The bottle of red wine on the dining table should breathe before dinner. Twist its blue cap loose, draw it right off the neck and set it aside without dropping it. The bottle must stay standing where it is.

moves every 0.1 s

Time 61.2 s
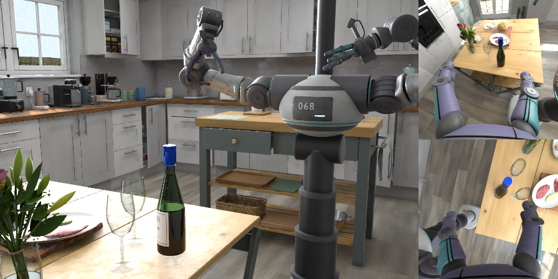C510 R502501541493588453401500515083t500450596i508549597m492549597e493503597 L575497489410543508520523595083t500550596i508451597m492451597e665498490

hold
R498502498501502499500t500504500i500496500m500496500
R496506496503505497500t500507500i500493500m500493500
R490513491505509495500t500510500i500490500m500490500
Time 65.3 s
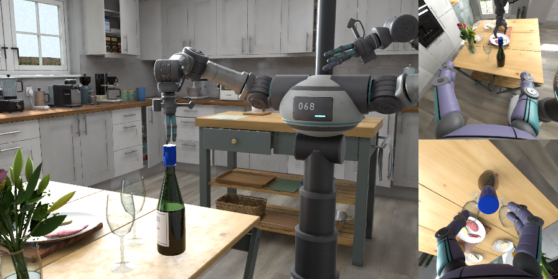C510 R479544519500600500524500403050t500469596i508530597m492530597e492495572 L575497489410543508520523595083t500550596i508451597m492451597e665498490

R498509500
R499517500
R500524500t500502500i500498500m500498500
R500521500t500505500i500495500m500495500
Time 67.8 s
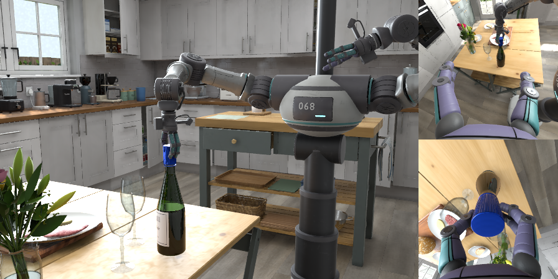C510 R479556518500600500560500420028t500479596i508519597m492518597e490500571 L575497489410543508520523595083t500550596i508451597m492451597e665498490

R499500501500482500500
R500501501500489500500
hold
hold
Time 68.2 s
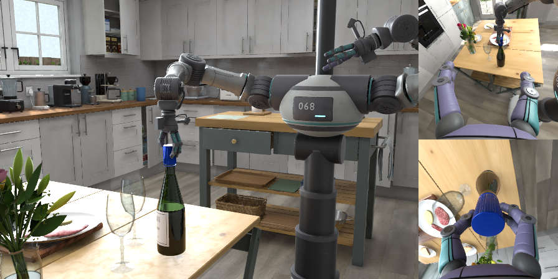C510 R479555518500600500573500431028t500480596i508519597m492518597e490500572 L575497489410543508520523595083t500550596i508451597m492451597e665498490

R499501500500494500500
R499500500501487500500t500510497i500493498m500493498
R500500500501477500500t500509498i500493499
R500500500500467500500t500508499i500494499m500494499
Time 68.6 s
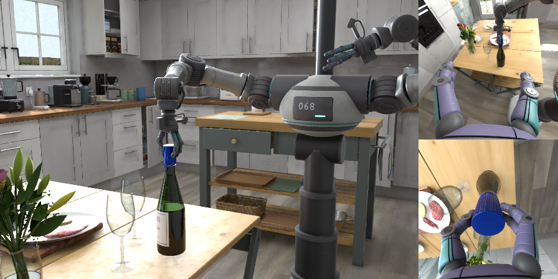C510 R479555518500600500581500442028t500480596i508520597m492519597e490500571 L575497489410543508520523595083t500550596i508451597m492451597e665498490

R500500501500458500500t500507499
R500500501500452500500m500495499
R500501500500450500500
R500501500500449500500
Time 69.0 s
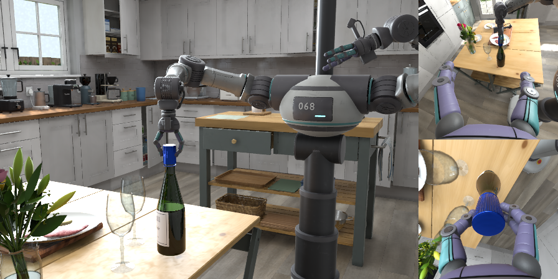C510 R479555518500600500599500511028t500480596i508520597m492519597e490501572 L575497489410543508520523595083t500550596i508451597m492451597e665498490

R499500501500449500500t500506499
R499500500500450500500
R500501500501450500500i500494499
R500501500501449500500
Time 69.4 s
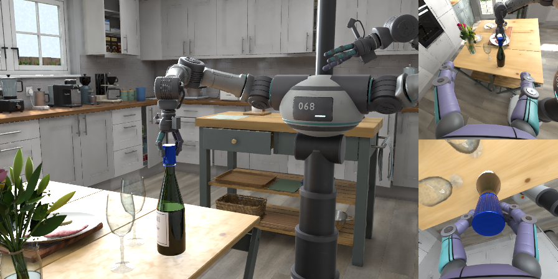C510 R479555518500600500565500576028t500479596i508520597m492519597e489502572 L575497489410543508520523595083t500550596i508451597m492451597e665498490

R499500500500449500500
R499500501500449500500
R500501501500449499500
R500501500500450499500
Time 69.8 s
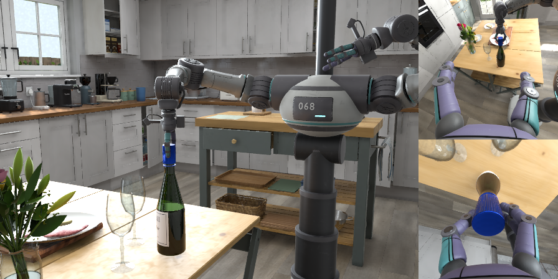C510 R479555519500600500495500600028t500479596i508520597m492519597e489503572 L575497489410543508520523595083t500550596i508451597m492451597e665498490

R499500500500450500500
R499500500500449500500
R500501500500449500500
R500501500500449500500e499505502
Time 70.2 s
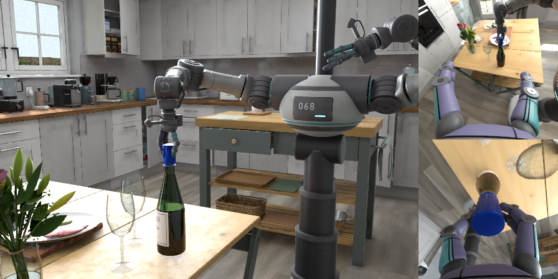C510 R479555519500600500435500576029t500479596i508520597m492519597e489504572 L575497489410543508520523595083t500550596i508451597m492451597e665498490

R500501500500449500500
R499501500500450500500
R499500500500450500500
R500500500500449500500
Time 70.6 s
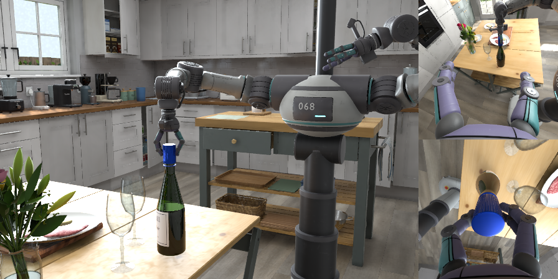C510 R479555519500600500400500501028t500479596i508520597m492519597e489505573 L575497489410543508520523595083t500550596i508451597m492451597e665498490

R500501500500451500500
R500501500500455500500
R500501499500466500500
R500500500500478500500
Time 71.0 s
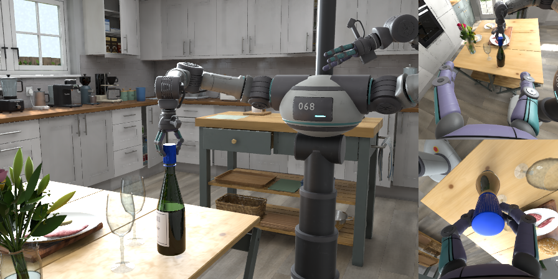C510 R479555519500600500419499441028t500479596i508519597m492519597e488506573 L575497489410543508520523595083t500550596i508451597m492451597e665498490

R500497500500489500500
R500495499
R500496499
R500498500500500500500
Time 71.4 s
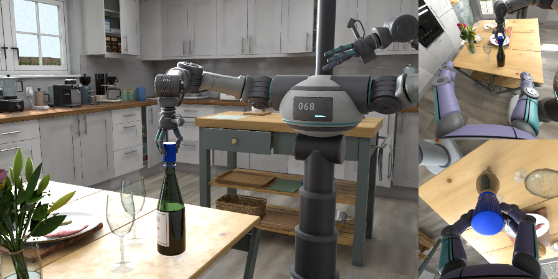C510 R479553518500600500425500434029t500479597i508519597m492518597e489505573 L575497489410543508520523595083t500550596i508451597m492451597e665498490

hold
hold
R500494500t500508498
R500487500
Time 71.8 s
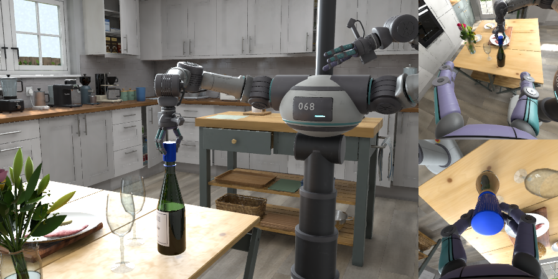C510 R478552519500600500425500433029t500479597i508519597m492518597e489505573 L575497489410543508520523595083t500550596i508451597m492451597e665498490

R500475500t500509498
R501467502
R507469516
R513476532
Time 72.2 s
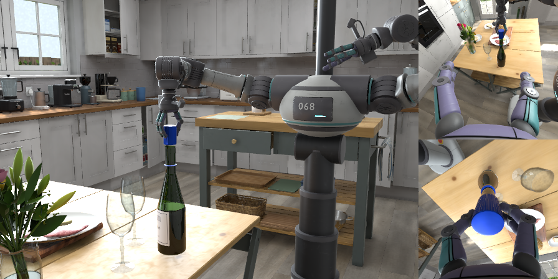C510 R480541521500600500425500433028t500479597i508520597m492519597e489502576 L575497489410543508520523595083t500550596i508451597m492451597e665498490

R517488543
R519500547
R519512545
R517522542
